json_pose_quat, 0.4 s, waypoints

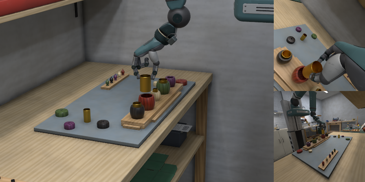R 456 76 155, 0 0 -100, 99 15 0, 21, tips 15 22 124, 15 71 125, 6 44 63. Base. Camera -90 1494 623, 36 -88 -33, -93 -37 -2
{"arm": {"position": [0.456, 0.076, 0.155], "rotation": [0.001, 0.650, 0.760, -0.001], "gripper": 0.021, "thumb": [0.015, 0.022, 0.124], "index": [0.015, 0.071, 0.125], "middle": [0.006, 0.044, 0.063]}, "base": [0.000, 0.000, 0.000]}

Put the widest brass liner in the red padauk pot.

{"arm": {"position": [0.452, 0.081, 0.154], "rotation": [0.001, 0.645, 0.764, -0.001], "gripper": 0.005, "thumb": [0.015, 0.031, 0.122], "index": [0.016, 0.062, 0.123], "middle": [0.006, 0.044, 0.062]}, "base": [0.000, 0.000, 0.001]}
